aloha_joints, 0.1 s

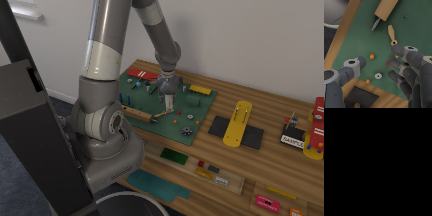R joints -34 25 -9 129 3 29 -51, 432 189 883, 2 3 -100, 49 87 3, 46, tips 0 -36 176, 30 33 178, 0 33 178, -30 33 178. Torso joints 772. Base. Camera -50 -518 1636, 40 63 -67, 84 -55 -2
[-0.595, 0.434, -0.149, 2.246, 0.053, 0.512, -0.890, 0.30, 0.000, -0.036, 0.176, 0.030, 0.033, 0.178, 0.000, 0.033, 0.178, -0.030, 0.033, 0.178, 0.772, 0.000, 0.000, 0.000]

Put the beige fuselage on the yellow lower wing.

[-0.670, 0.435, -0.162, 2.266, 0.087, 0.493, -0.762, 0.30, 0.000, -0.037, 0.176, 0.030, 0.034, 0.178, 0.000, 0.033, 0.178, -0.030, 0.034, 0.178, 0.772, 0.000, 0.000, 0.000]
